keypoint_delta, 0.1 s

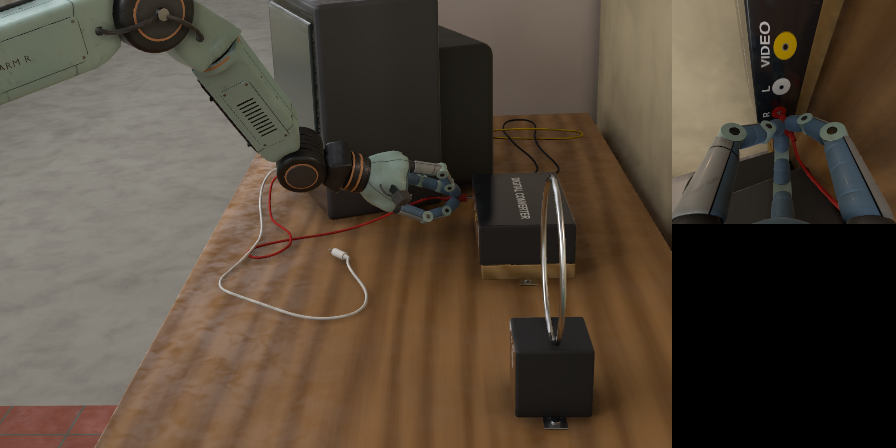R 150 513 1457, 91 35 22, -42 80 43, 4, tips 0 -7 143, 10 4 145, -11 3 145. Base. Camera 569, -2 35 94, 100 6 0

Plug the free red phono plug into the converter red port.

R502494511498513485502505483t500501500i491498496m510498495 B500500500
